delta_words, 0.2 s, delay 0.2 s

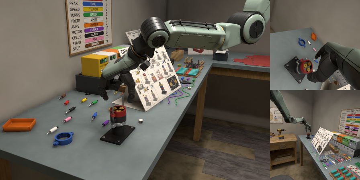R -57 298 754, 4 97 23, -98 -1 21, 44, tips 19 13 149, 19 100 150, 8 53 89, -13 48 80. Base. Camera 443, 0 34 94, 100 -1 0

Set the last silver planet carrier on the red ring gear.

R right 9 up 35 near 8 ccw 3t500500500i500500500m500500500r500500499 B500500500
